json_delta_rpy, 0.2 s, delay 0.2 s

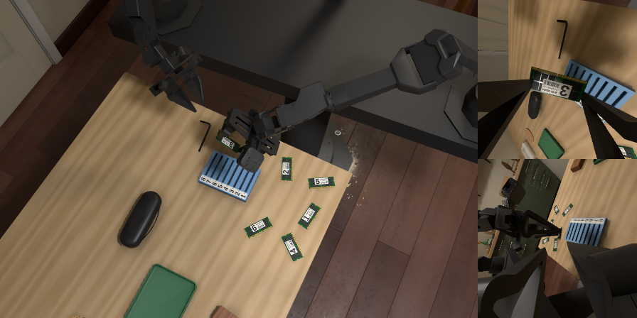R 369 -203 196, 34 78 -52, 52 -62 -59, 28. L 407 -101 133, 18 -60 -78, -1 79 -61, 64. Camera 852 153 1162, -37 -19 -91, -40 92 -3

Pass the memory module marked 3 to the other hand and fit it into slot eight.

{"right": {"position": {"x": 8.4, "y": 14.2, "z": -11.0}, "rotation": {"roll": 1.3, "pitch": 5.5, "yaw": -1.8}, "grip": 0.43}, "left": {"position": {"x": -0.3, "y": 0.3, "z": -0.2}, "rotation": {"roll": 5.3, "pitch": -11.4, "yaw": -16.5}, "grip": 0.93}}
